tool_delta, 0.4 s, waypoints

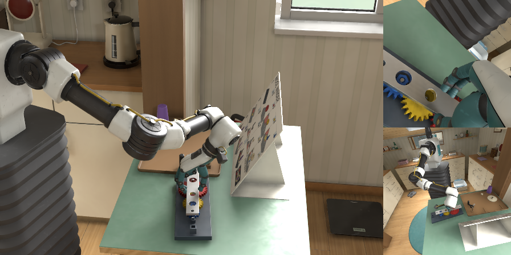R 4 1063 1456, 2 100 1, -100 2 0, 32, tips 15 24 124, 24 71 125, 6 71 125, -10 43 56, -22 41 51. Base. Camera 1130, 0 50 87, 100 0 0

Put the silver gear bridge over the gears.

R500500506499501500485t502523494i498487497m500489497r500499500l500500500 B500500500
